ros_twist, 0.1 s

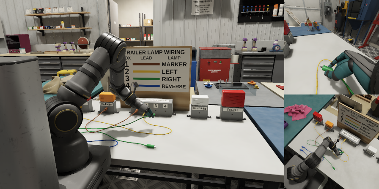R 474 -200 76, 51 -40 -76, -71 -69 -11, 4, tips 13 27 104, 13 50 105, 5 37 54. Base. Camera -447 -358 463, 94 20 -29, 21 -98 -3

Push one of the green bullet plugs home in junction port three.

twist: {linear: {x: 0.143, y: -0.002, z: -0.014}, angular: {x: 0.11, y: -0.07, z: 1.12}}
gripper: {position: 0.001}
thumb: {thumb_x: 0.000, thumb_y: 0.000, thumb_z: 0.000}
index: {index_x: 0.000, index_y: 0.000, index_z: 0.000}
middle: {middle_x: 0.000, middle_y: 0.005, middle_z: -0.011}
cmd_vel: {linear: {x: 0.000, y: 0.000}, angular: {z: 0.00}}
